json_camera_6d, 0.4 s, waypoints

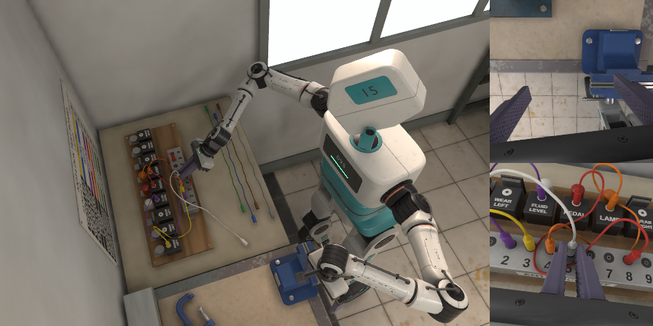R -261 49 1759, -66 57 48, -31 -80 52, 13. L 227 376 1288, 2 53 85, -45 -75 48, 128. Base. Camera 1576, -2 -53 -85
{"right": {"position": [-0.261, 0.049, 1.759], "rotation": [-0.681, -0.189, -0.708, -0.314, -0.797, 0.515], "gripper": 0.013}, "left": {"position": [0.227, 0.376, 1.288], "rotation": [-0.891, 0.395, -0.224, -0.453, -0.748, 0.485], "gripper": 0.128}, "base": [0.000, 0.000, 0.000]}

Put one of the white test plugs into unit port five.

{"right": {"position": [-0.261, 0.048, 1.758], "rotation": [-0.681, -0.191, -0.707, -0.315, -0.795, 0.518], "gripper": 0.028}, "left": {"position": [0.227, 0.376, 1.289], "rotation": [-0.891, 0.395, -0.224, -0.453, -0.748, 0.484], "gripper": 0.128}, "base": [0.000, 0.000, 0.000]}
